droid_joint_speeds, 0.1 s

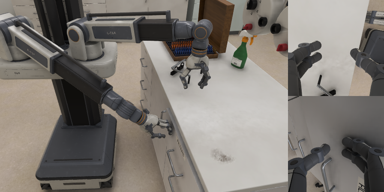R joints -58 71 244 45 -39 -65, 369 541 119, -6 74 -67, -6 67 74, 20, tips 0 -19 145, 12 19 147, -12 18 147. L joints 63 99 128 -1 -98 34, 295 657 340, 0 1 -100, 13 -99 -1, 52, tips 0 35 145, 12 -34 146, -12 -34 146. Torso joints 534. Camera 1063 402 859, -80 4 -60, 4 100 1

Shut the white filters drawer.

[0.00, 0.00, 0.000, 0.00, 0.00, 0.00, 0.83, 0.000, 0.000, 0.000, 0.000, 0.000, 0.000, 0.000, 0.000, 0.000, 0.00, 0.00, 0.000, 0.00, 0.00, 0.00, 0.59, 0.000, 0.000, 0.000, 0.000, 0.000, 0.000, 0.000, 0.000, 0.000, 0.000]
